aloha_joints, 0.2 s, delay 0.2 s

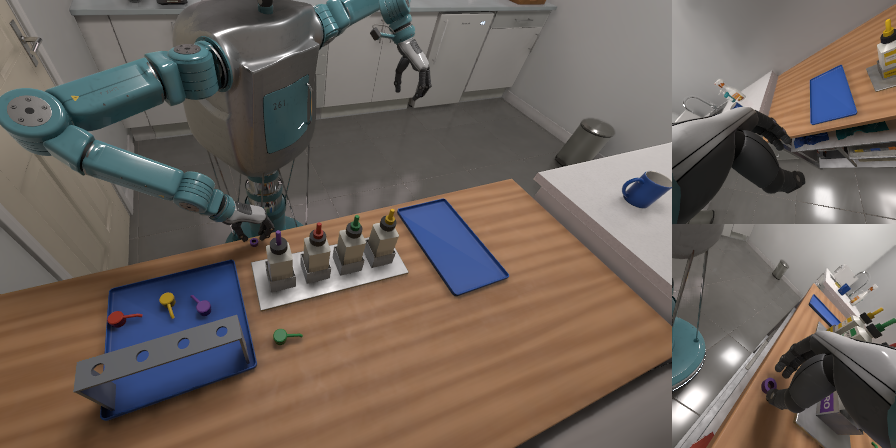R joints 98 104 -124 133 87 -33 -35, 284 -324 36, 0 0 -100, 58 82 0, 28, tips 15 26 124, 24 68 125, 7 68 125. L joints 143 66 -115 140 80 -76 73, 402 238 279, 0 0 -100, -100 1 0, 46, tips 15 -16 124, 23 -77 125, 6 -77 126. Torso joints 310. Base. Camera 719 -676 710, -32 59 -75, 82 57 10
[2.502, 1.154, -2.000, 2.436, 1.397, -1.331, 1.283, 0.47, 0.015, -0.016, 0.124, 0.023, -0.077, 0.125, 0.006, -0.077, 0.126, 1.713, 1.811, -2.171, 2.328, 1.524, -0.581, -0.603, 0.29, 0.015, 0.026, 0.124, 0.024, 0.068, 0.125, 0.007, 0.068, 0.125, 0.310, 0.000, 0.000, 0.000]

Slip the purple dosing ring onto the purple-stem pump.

[2.501, 1.154, -2.001, 2.436, 1.395, -1.330, 1.283, 0.47, 0.015, -0.016, 0.124, 0.023, -0.077, 0.125, 0.006, -0.077, 0.126, 1.705, 1.797, -2.187, 2.316, 1.512, -0.559, -0.599, 0.29, 0.015, 0.026, 0.124, 0.024, 0.069, 0.125, 0.007, 0.069, 0.125, 0.311, 0.000, 0.000, 0.000]
